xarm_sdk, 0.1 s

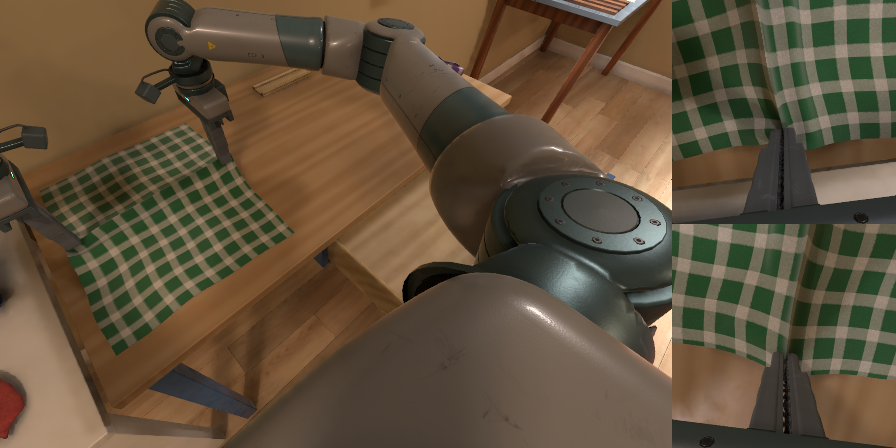R 663 -226 888, 0 0 -100, 100 0 0, 3. L 661 97 889, 0 -1 -100, -100 0 0, 2. Base. Head -43 54. Camera 110 -50 1368, 42 -40 -82, -68 -73 0
right.set_servo_cartesian([663.1, -225.8, 888.2, 179.9, -0.1, 90.2])
right.set_gripper_position(18)
left.set_servo_cartesian([660.7, 97.2, 889.0, -179.8, -0.5, -89.9])
left.set_gripper_position(13)
base.move(0.0, 0.0, 0.0)
head.move(-43.0, 54.4)

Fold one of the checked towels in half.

right.set_servo_cartesian([662.9, -226.2, 912.0, 180.0, 0.1, 90.2])
right.set_gripper_position(30)
left.set_servo_cartesian([660.4, 98.1, 913.0, -180.0, -0.3, -89.9])
left.set_gripper_position(0)
base.move(-0.1, 0.1, 0.0)
